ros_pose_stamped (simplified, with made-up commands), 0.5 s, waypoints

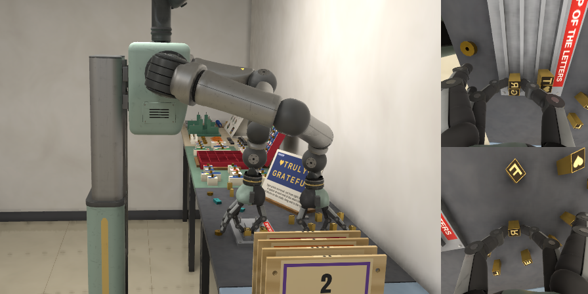R 542 -123 33, 6 -1 -100, 100 -8 6, 15, tips 0 -18 145, 23 100 132, 0 15 146, -23 100 132. L 328 -107 42, -7 1 -100, 99 -12 -7, 15, tips 0 18 144, 23 -77 145, 0 -15 146, -23 -78 145. Base. Camera 52 -1687 611, 11 98 -19, 99 -11 2
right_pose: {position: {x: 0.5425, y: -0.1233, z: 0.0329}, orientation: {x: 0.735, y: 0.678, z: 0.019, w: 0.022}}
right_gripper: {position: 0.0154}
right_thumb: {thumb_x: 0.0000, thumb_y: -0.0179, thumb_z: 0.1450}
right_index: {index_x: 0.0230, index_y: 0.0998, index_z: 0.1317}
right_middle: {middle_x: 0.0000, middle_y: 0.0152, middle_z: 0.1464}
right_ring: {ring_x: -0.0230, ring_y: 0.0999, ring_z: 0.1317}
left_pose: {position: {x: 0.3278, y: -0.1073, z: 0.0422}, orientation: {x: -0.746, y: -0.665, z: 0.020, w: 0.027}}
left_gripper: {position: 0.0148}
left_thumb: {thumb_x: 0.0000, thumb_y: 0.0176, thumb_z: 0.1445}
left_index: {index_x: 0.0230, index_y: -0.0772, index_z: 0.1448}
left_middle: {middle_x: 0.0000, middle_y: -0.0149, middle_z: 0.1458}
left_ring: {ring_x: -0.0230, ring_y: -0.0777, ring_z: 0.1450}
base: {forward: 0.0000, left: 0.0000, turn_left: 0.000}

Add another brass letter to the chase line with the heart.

right_pose: {position: {x: 0.5423, y: -0.1230, z: 0.0456}, orientation: {x: 0.735, y: 0.678, z: 0.019, w: 0.023}}
right_gripper: {position: 0.0004}
right_thumb: {thumb_x: 0.0000, thumb_y: -0.0059, thumb_z: 0.1400}
right_index: {index_x: 0.0230, index_y: 0.0894, index_z: 0.1395}
right_middle: {middle_x: 0.0000, middle_y: -0.0021, middle_z: 0.1388}
right_ring: {ring_x: -0.0230, ring_y: 0.0894, ring_z: 0.1394}
left_pose: {position: {x: 0.3273, y: -0.1080, z: 0.0417}, orientation: {x: -0.747, y: -0.664, z: 0.016, w: 0.022}}
left_gripper: {position: 0.0000}
left_thumb: {thumb_x: 0.0000, thumb_y: 0.0069, thumb_z: 0.1405}
left_index: {index_x: 0.0230, index_y: -0.0779, index_z: 0.1446}
left_middle: {middle_x: 0.0000, middle_y: 0.0015, middle_z: 0.1392}
left_ring: {ring_x: -0.0230, ring_y: -0.0785, ring_z: 0.1449}
base: {forward: 0.0001, left: 0.0000, turn_left: 0.000}
